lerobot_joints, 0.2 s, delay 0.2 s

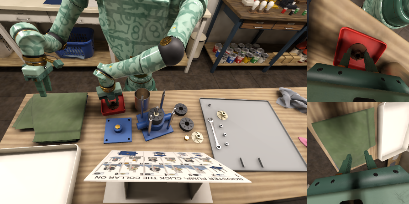R joints 22 35 -8 122 160 141 -134, 445 -316 172, 34 -2 -94, 91 25 33, 38. L joints 84 -9 -120 81 103 -72 145, 353 -82 27, 0 1 -100, -49 87 0, 38. Torso joints 391. Base. Camera 770 148 660, -59 -2 -81, -14 99 8
{"right_j1.pos": 21.9, "right_j2.pos": 34.5, "right_j3.pos": -8.5, "right_j4.pos": 122.1, "right_j5.pos": 159.5, "right_j6.pos": 141.3, "right_j7.pos": -134.3, "right_grip.pos": 35, "left_j1.pos": 83.8, "left_j2.pos": -8.9, "left_j3.pos": -119.9, "left_j4.pos": 81.3, "left_j5.pos": 102.5, "left_j6.pos": -71.9, "left_j7.pos": 144.5, "left_grip.pos": 35, "t1.pos": 390.7, "forward.pos": 0.0, "left.pos": 0.0, "turn_left.pos": 0.0}

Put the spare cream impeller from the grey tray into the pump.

{"right_j1.pos": 21.9, "right_j2.pos": 34.5, "right_j3.pos": -8.5, "right_j4.pos": 122.1, "right_j5.pos": 159.5, "right_j6.pos": 141.3, "right_j7.pos": -134.3, "right_grip.pos": 35, "left_j1.pos": 90.4, "left_j2.pos": -5.1, "left_j3.pos": -117.7, "left_j4.pos": 90.1, "left_j5.pos": 106.0, "left_j6.pos": -74.3, "left_j7.pos": 146.9, "left_grip.pos": 35, "t1.pos": 390.7, "forward.pos": 0.0, "left.pos": 0.0, "turn_left.pos": 0.0}
